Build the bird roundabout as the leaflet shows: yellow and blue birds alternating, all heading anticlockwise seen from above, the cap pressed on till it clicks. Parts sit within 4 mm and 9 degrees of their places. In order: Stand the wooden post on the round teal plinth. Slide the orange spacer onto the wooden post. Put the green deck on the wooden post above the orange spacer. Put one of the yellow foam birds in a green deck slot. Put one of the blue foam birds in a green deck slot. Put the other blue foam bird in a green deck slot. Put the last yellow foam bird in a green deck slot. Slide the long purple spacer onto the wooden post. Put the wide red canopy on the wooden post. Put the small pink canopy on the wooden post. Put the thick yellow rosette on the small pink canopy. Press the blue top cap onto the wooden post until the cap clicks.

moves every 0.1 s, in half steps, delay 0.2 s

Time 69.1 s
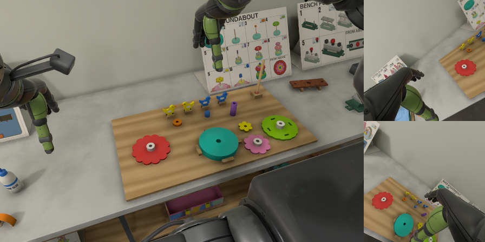C543 R511564376499600501468499595096t515488623i521606624m504606625r487607622l472604602e591539373 L431580338499600500531500405096t515512623i521394624m504394625r487393622l472396602e428573251

hold
hold
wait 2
Rr500498500
Ri501500500m501500500r500475500l501490505
Ri502500500m502500500r501445484l504460505
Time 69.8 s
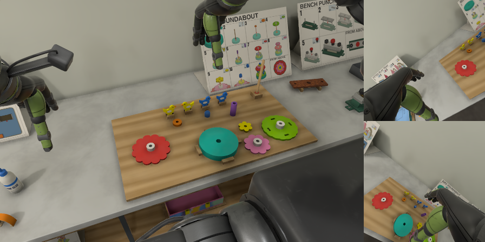C543 R511563376500600501468499595096t515488623i521606624m504606625r487607622l472604602e591537374 L431579338499600500531500405096t515512623i521394624m504394625r487393622l472396602e428572252

Ri502500500r502442458l507438483
Rr502465448l506451456
Rr501489468l503479457
Rl500499479
Rr501500498l500500495
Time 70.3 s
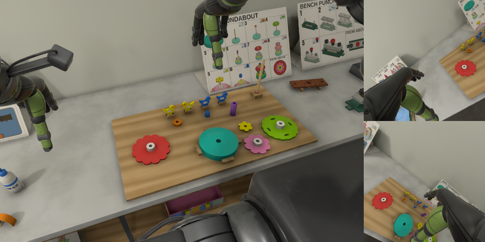C543 R511563376500600501468499595096t515488623i523605624m506606625r489540574l479538574e591537374 L431579338499600500531500405096t515512623i521394624m504394625r487393622l472396602e428572252

Rr501500498l501500498
Rr500500498l501500498 Li499500500m500508500r500503501
Rr500500498l500500498 Li497500500m500530494r500525500l501510505
Rr500500498l500500498 Li495500500m501552474r501555484l504540505
Lm502549454r502557458l507562483
Rr500501499 Li497500500m502527459r502535448l506549456
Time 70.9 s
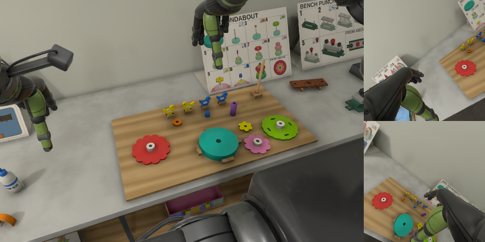C543 R511563376500600501468499595096t515488623i523606624m506606625r490539568l479538561e591537374 L431579338499600500531500405091t515512623i519394624m504417622r487412622l473403606e428572252

Lm501508477r501511468l503521457
Ll500501479
Lr501500498l500500495
Lr501500498l500500498
R501500498498500501500 Lr500500498
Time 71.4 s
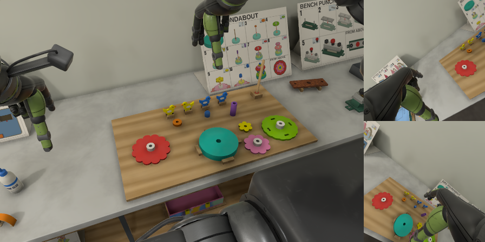C543 R511563376500600501468499595096t515488623i523606624m506606625r490540566l479539560e591537374 L431579338499600500531500405072t515512623i515395624m506456575r490460570l478461564e428572252

R499504496495500504500 Lr500500497l500499497
R495508491490500507500e502502501 Ll501500498
R492510488484498511500e507500502 Ll500500498
R487512483479500514500e507504504 Ll500500499
R483516478473500516500e508508506
R480516474466502520500e510510507
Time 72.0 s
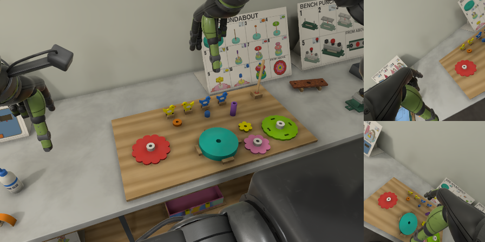C543 R509565374495600493467505594096t515488623i523606624m506606625r490540566l479539560e592537374 L431579338499600500531500405072t515512623i515395624m506456575r490460567l479461560e428572252

R477514471461504523500e515510510
R476510465454506527500e518512512
R473502462448510529500e520514511
R471494462440514531500e520516511
R470482467434520533500e522518512
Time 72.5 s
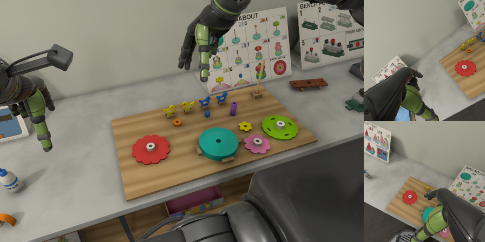C543 R502569366476589461466530589096t515488623i523606624m506606625r490540566l479539560e596540377 L431579338499600500531500405072t515512623i515395624m506456575r490460567l479461560e428572252

R470468475428524533500e525522514
R470456488422530534500e527522513
R472444504417536536500e530522512
R475436523410540535500e532524512
R481430551406544535500e532524510
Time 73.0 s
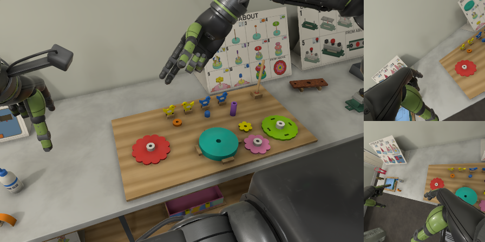C543 R491562357443539427467570563096t515488623i523606624m506606625r490540566l479539560e602545380 L431579338499600500531500405072t515512623i515395624m506456575r490460567l479461560e428572252

R489432580403548533500e532526510
R500438610399554532500e534528509
R513454636397558531500e534528509
R530476660394560530500e535528507
R549502675394562530500e537528504
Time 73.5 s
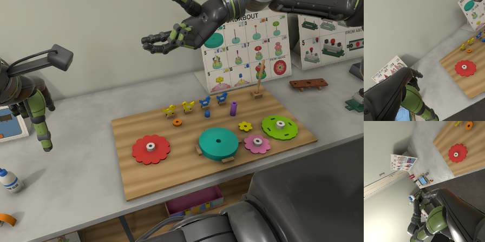C543 R485541376417460462455589504096t515488623i523606624m506606625r490540566l479539560e612551383 L431579338499600500531500405072t515512623i515395624m506456575r490460567l479461560e428572252

R569534682396566529500
R587560677397568527500
R589562649393562532500
R582556616391554541500
R574558587392550545500
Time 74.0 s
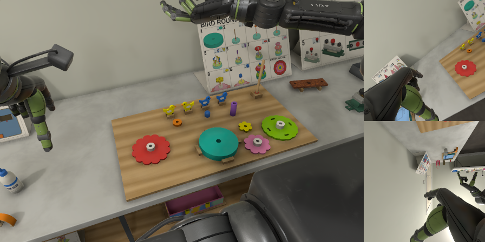C543 R500545427439450561422553466096t515488623i523606624m506606625r490540566l479539560e621559384 L431579338499600500531500405072t515512623i515395624m506456575r490460567l479461560e428572252

R572568565396548544500
R561556539403544546500
R556536524410542550500
R569538518413546547500
R585550514416550542500
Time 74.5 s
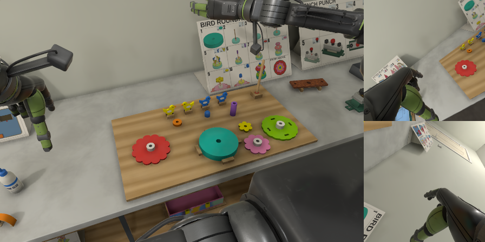C543 R522565451486522596401487489096t515488623i523606624m506606625r490540566l479539560e625563384 L431579338499600500531500405072t515512623i515395624m506456575r490460567l479461560e428572252

R584556502423548536500
R576554489428544531500
R565546482434540525500e518518497
R555540474441536521500e514520498
R548534470447530519500e514518498
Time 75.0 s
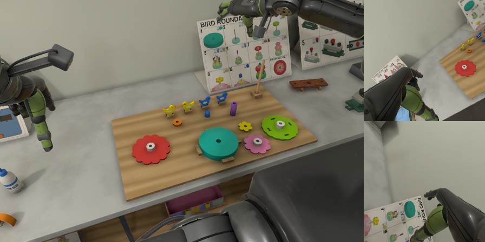C543 R543581452500582557421466551096t515488623i523606624m506606625r490540566l479539560e631567383 L431579338499600500531500405072t515512623i515395624m506456575r490460567l479461560e428572252

R539526470454526515500
R534518474463522510500
R527514476471516506500
R519508480477512506500
R515504487485508504500
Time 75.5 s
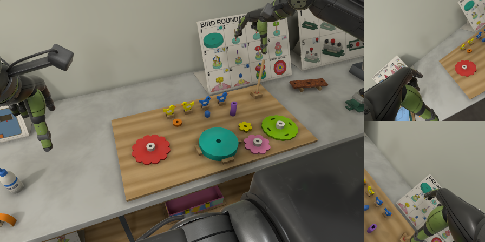C543 R554591443495599514444486582096t515488623i523606624m506606625r490540566l479539560e635571382 L431579338499600500531500405072t515512623i515395624m506456575r490460567l479461560e428572252

R513502494
R508500498498500499500
hold
R499498498
hold
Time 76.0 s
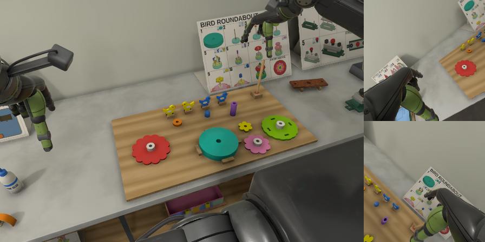C543 R558593440493600501449495586096t515488623i523606624m506606625r490540566l479539560e636572382 L431579338499600500531500405072t515512623i515395624m506456575r490460567l479461560e428572252

hold
R504498499
R506496498
hold
hold
R503498497
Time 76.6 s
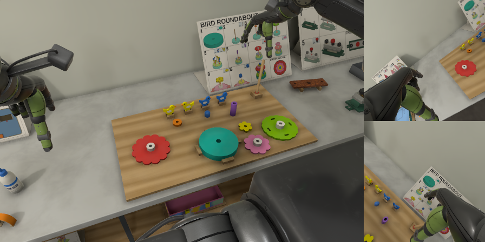C543 R557593440494600501449496586096t515488623i523606624m506606625r490540566l479539560e636572382 L431579338499600500531500405072t515512623i515395624m506456575r490460567l479461560e428572252

hold
hold
hold
L501500498501498498500
L500504500501494496500
L498510501502492493500
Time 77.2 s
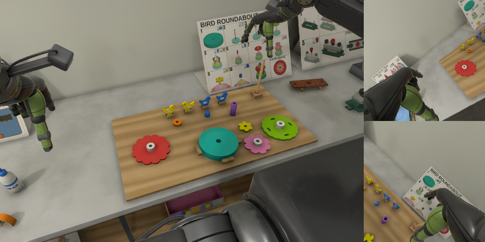C543 R558593439494600501449496586096t515488623i523606624m506606625r490540566l479539560e636572382 L431579338500600500531500405072t515512623i515395624m506456575r490460567l479461560e428572252

L499514502501488489500
L499518504503486487500
L498522509502484485500
Re499500498 L501528512501482483500e497528511
L505530517503482481500e496536516
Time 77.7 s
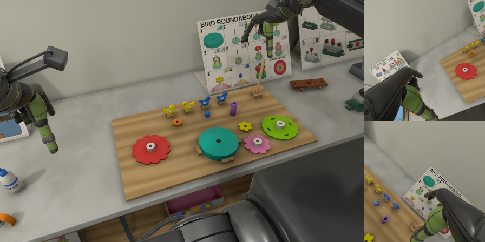C543 R558593439494600501449496586096t515488623i523606624m506606625r490540566l479539560e636572382 L430584339509600503541499409072t515512623i515395624m506456575r490460567l479461560e427576252

Re496506501 L509532525502480479500e496540522
L514536529500480477500e495536528
L520532536502480477500e497536532
L528532542500480477500e496534538
L534530549498482480500e496532547
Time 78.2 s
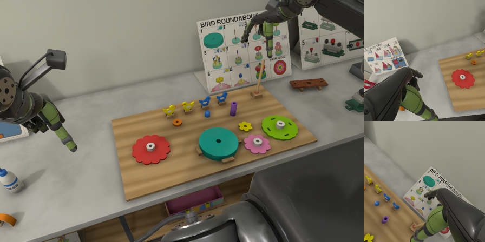C543 R558593439494600501449496586096t515488623i523606624m506606625r490540566l479539560e636572382 L433593346528596507556490418072t515512623i515395624m506456575r490460567l479461560e426585257

L542526553499484482500e498524559
L549522557499484482500e500518558
L555518562498484484500e501514564
L559510562497486488500e501502572
L565506561496486495500e504496576
